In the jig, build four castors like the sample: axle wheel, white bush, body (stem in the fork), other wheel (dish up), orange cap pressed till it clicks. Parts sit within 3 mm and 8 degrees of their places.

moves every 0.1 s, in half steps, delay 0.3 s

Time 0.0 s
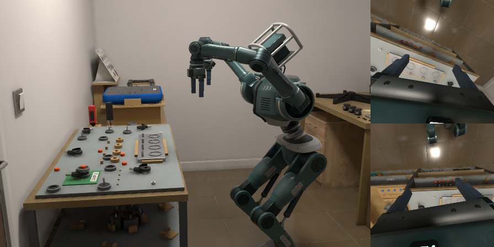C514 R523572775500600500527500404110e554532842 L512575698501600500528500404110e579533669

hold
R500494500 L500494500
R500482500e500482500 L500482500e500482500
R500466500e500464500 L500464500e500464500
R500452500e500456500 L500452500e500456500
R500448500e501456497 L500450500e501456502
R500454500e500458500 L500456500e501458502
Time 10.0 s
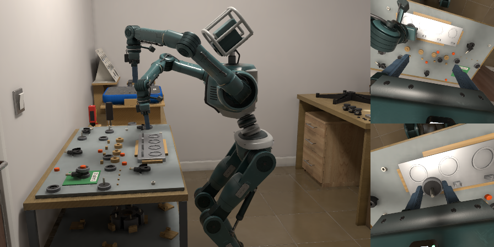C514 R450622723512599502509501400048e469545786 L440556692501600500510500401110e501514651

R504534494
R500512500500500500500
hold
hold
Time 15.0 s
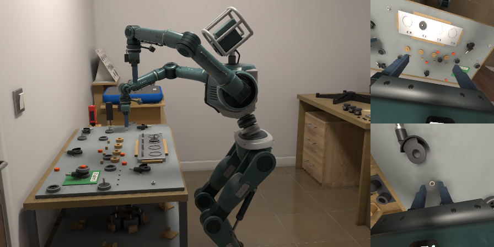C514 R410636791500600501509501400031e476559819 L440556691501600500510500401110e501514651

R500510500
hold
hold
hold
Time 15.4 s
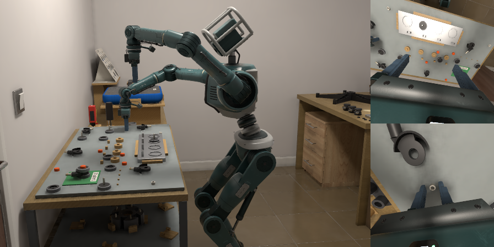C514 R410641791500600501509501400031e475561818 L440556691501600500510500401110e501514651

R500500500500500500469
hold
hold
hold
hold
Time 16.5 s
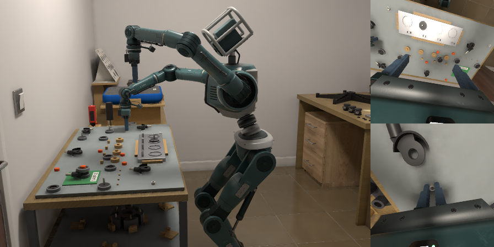C514 R410641791500600501509501400013e475561818 L440556691501600500510500401110e501514651

R544458430
R551470415
R556474409e495468480
R556478409
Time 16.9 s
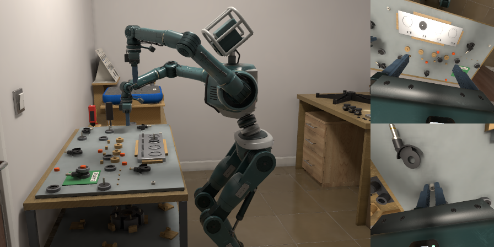C514 R415630782500600501509501400013e477555819 L440556692501600500510500401110e501514651

R555478412
R555478412
R556478409
R556480409e488478451
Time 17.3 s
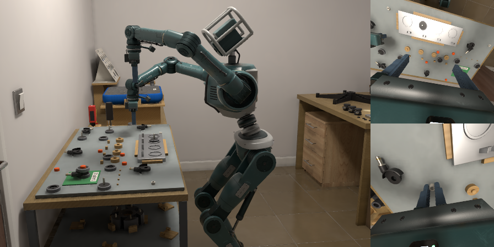C514 R427625762500600501509501400013e475549814 L440556691501600500510500401110e501514651

R556482411e489478449
R556482409e490480444
R556486409e490484440
R556496411e490490434
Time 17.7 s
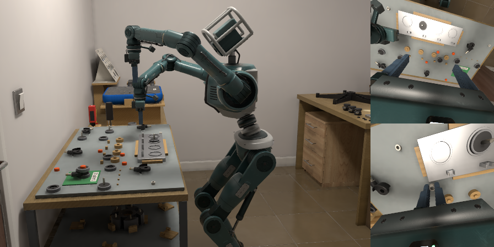C514 R439621742500600501509501400013e473544805 L440556691501600500510500401110e501514651

R553506412e491496431
R544522426e493504435
R535532442
R521522468
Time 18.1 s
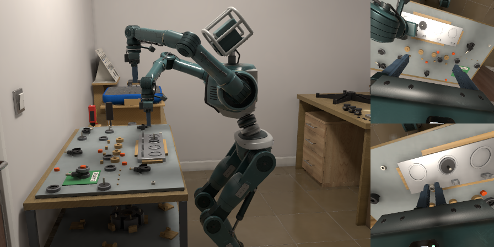C514 R451619722499600501509501400013e471541790 L440556691501600500510500401110e501514651

hold
hold
hold
R498506501
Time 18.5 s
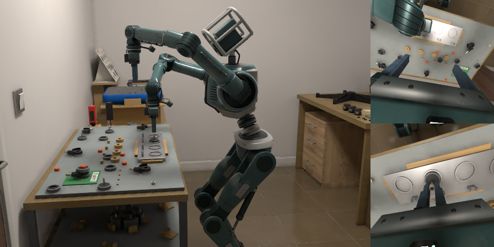C514 R456624714499600501509501400013e470543782 L440556691501600500510500401110e501514651

R498510501
R498512501
R500514500
R500524500
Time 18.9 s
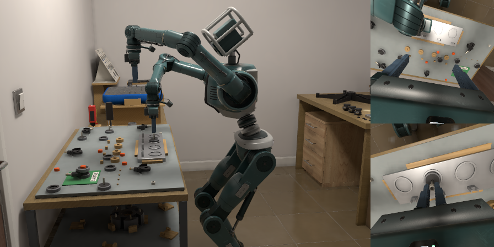C514 R455625714500600501509501400013e470544782 L440556691501600500510500401110e501514651

R500532500
R500530500
R500524500
hold
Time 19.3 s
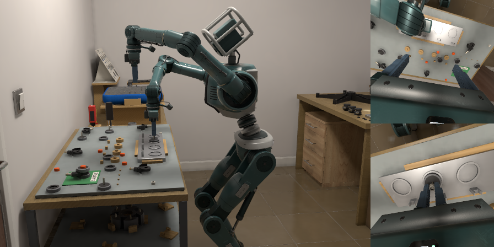C514 R455630714500600501509501400013e469546782 L440556691501600500510500401110e501514651

hold
hold
R498502501500500500516
hold
R500500500
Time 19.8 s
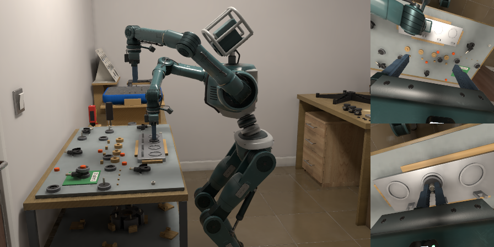C514 R456633714500600501509501400013e468548781 L440556691501600500510500401110e501514651

hold
hold
hold
R500472500500500500537 L518510479
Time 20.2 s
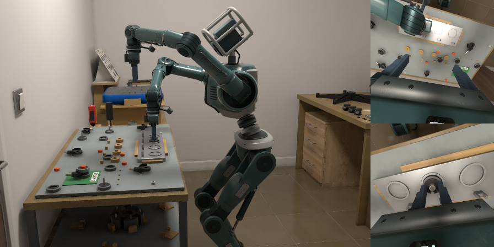C514 R455633714500600501509501400029e468548781 L440556691501600500510500401110e501514651

R497444503500504500500 L536524456
R480434517501518496500 L547540440
R462440536499536492500 L549556439
R442458553498552488500 L549562439e542510424
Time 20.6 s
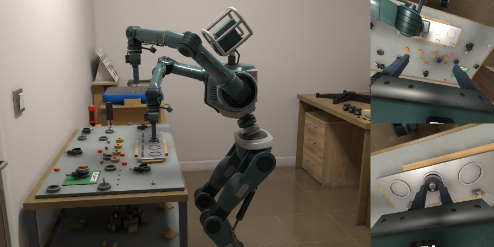C514 R455627714499600500508500400040e469545783 L444559687501600500510500401110e504514644

R432478561497560486500 L549562439e544514430
R429496564497564484500 L551562438e543520433
R429506564495566487500 L549564439e539538428
R433508563494566487500 L548562437e536552426
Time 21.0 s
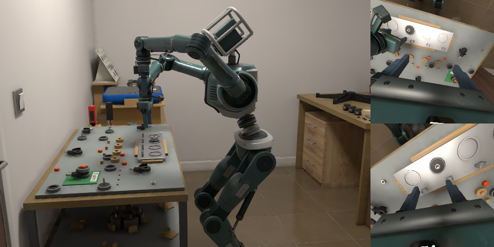C514 R444617725508600498473500404066e470543792 L454571673500600500510500401110e513516627

R436506560490566489500 L550562436e539562428
R435506558489566491500 L551562438e543564433
R435508558489566491500 L549562439e547564440
R437508557487566494500 L548562437e551570445
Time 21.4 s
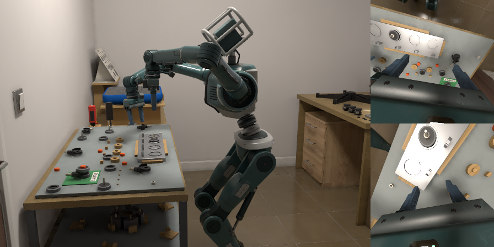C514 R429618739514598486429500429066e471548800 L465586659500600500510500401110e522527611

R437508557487566494500 L549560439e555570452
R435506558486566496500 L543552447e553562463
R433506559485566499500 L533542459e542556473
R434508560485566501500 L518524477e523534486
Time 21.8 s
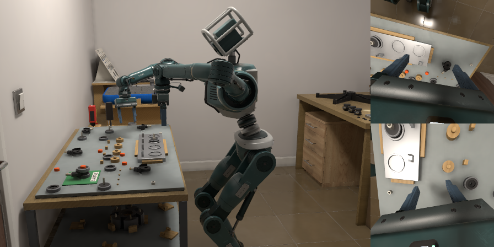C514 R415620752509595471404501473066e472552808 L476599646500600500510500401110e533542598

R431508564486566503500 Le507510496
R428512567487566505500 L500500500
R426518567487566506500
R435524558489556506500
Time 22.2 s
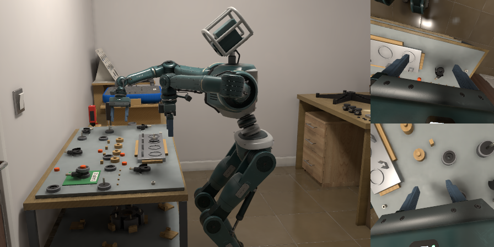C514 R401622766491591461403500523066e474556814 L481605640500600500510500401110e539550594

R448528547491542505500
R472520524495522504500
R492508507499508503500
hold
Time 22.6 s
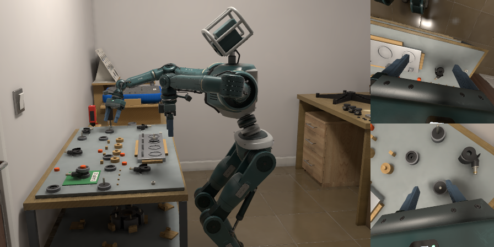C514 R387627779471587461421501561066e474561816 L481605640501600500510500401110e539550594

hold
R499518498502498499500
R497536499
R497546499 L500500500
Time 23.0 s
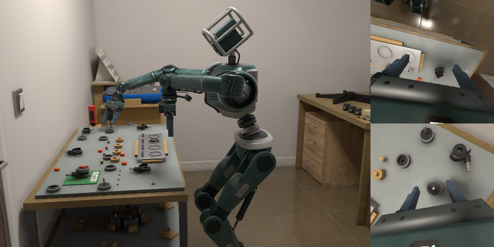C514 R386628780468587462423500564066e474562816 L481605640501600500510500401110e539550594

R500542500
R502532499
R500522500
hold
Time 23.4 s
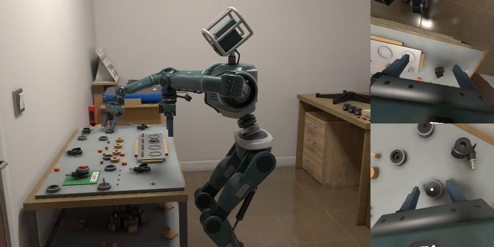C514 R386636780469587462423500563066e473567814 L481605640501600500510500401110e539550594

R500504500
hold
hold
R500500500502500499460
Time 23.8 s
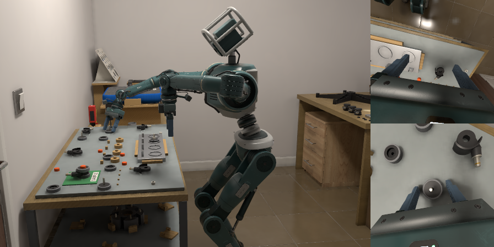C514 R386639780469587462423500563066e473569814 L481605640501600500510500401110e539550594

R500500500502500499460
R500498500501500502460
R500500500500500500460
R500500500500500500460
R500500500500500500490
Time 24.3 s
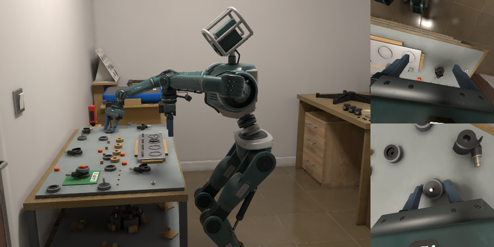C514 R386639780469587463423499563050e473568814 L481605640501600500510500401110e539550594

R501500502500500500490
R500500500500500500490
hold
hold
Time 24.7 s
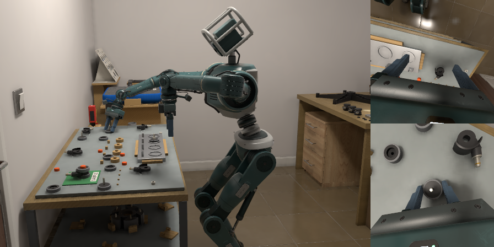C514 R386639780469587463423499563048e473568814 L481605640501600500510500401110e539550594

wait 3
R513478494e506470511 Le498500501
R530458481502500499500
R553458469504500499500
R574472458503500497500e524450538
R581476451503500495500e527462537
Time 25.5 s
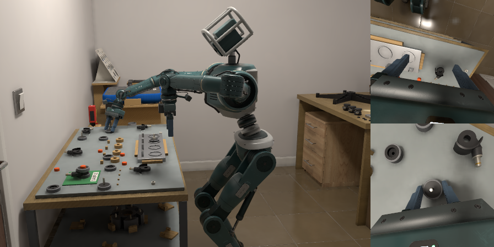C514 R387636779469587463423499564048e474562816 L480605641501600500510500401110e539550594

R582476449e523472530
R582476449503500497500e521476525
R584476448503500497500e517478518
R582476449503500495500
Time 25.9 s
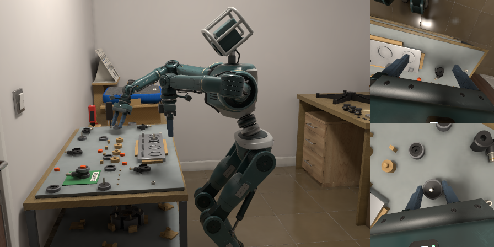C514 R403630769470589465423499564048e480553824 L481605641501600500510500401110e539550594

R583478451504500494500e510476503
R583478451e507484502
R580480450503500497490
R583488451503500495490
